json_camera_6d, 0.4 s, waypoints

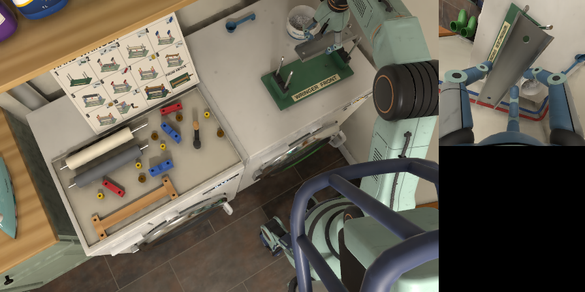R 307 -326 1005, -1 30 95, -47 -84 26, 50, tips 0 -44 147, 21 18 144, -21 18 144. Base. Camera 1125, 0 -29 -96
{"arm": {"position": [0.307, -0.326, 1.005], "rotation": [-0.883, 0.445, -0.150, -0.470, -0.844, 0.259], "gripper": 0.050, "thumb": [0.000, -0.044, 0.147], "index": [0.021, 0.018, 0.144], "middle": [-0.021, 0.018, 0.144]}, "base": [0.000, 0.000, 0.000]}

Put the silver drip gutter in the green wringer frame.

{"arm": {"position": [0.309, -0.291, 1.162], "rotation": [-0.887, 0.442, -0.137, -0.462, -0.849, 0.257], "gripper": 0.035, "thumb": [0.000, -0.026, 0.143], "index": [0.018, 0.006, 0.141], "middle": [-0.018, 0.005, 0.141]}, "base": [0.000, 0.000, 0.000]}
